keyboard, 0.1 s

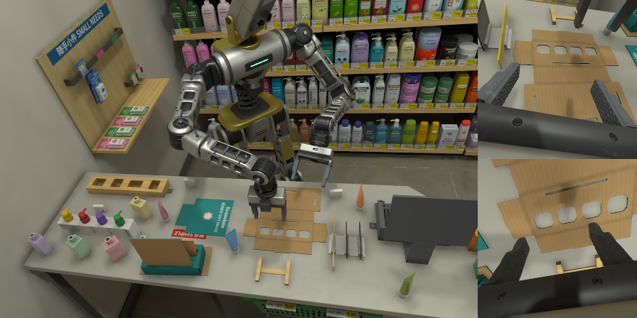R -41 936 708, 0 100 0, 98 0 -20, 80. L 100 923 833, -38 49 -79, -90 0 43, 96. Base. Camera 1027, -10 68 72, 99 15 0

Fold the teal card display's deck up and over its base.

R> a1 f5 x27 L> f14 x26
